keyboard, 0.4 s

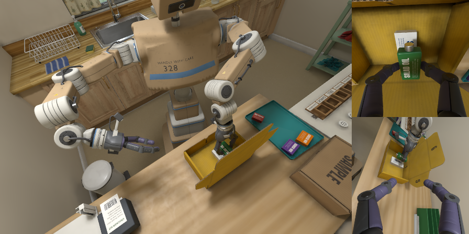R -132 465 236, 86 50 6, 41 -63 -66, 56, tips 0 -37 146, 0 36 147. L 149 667 302, 13 97 -21, 85 0 53, 37, tips 0 27 146, 0 -27 146. Base. Camera 1609, -9 80 60, 99 12 0

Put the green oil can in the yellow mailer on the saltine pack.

L> f36 x15
